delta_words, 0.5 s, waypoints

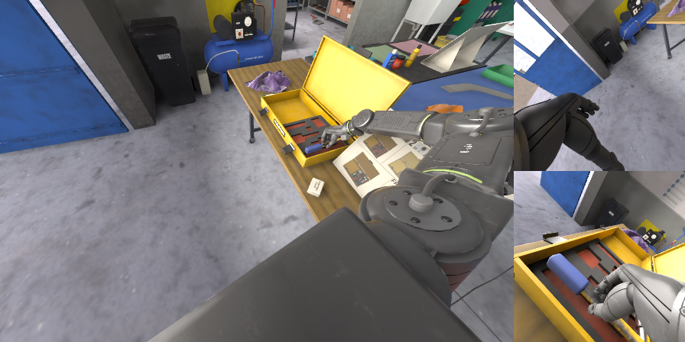R 311 551 551, -7 100 -6, -50 1 86, 9, tips 12 28 105, 17 51 106, 4 49 105, -11 47 103, -23 46 91. L -522 191 -12, 0 100 0, 52 0 -85, 81, tips 13 10 103, 18 -89 104, 3 -89 105, -11 -90 102, -24 -88 86. Base. Head -31 54. Camera 1413, 0 81 59, 100 0 0

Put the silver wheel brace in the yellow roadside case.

R right 2 down 8 near 4 tipaway 2 cw 2 tipleft 1 close 9t499513496i500491497m500497498r500497498l500499501 L near 1 tipaway 0 B500500500
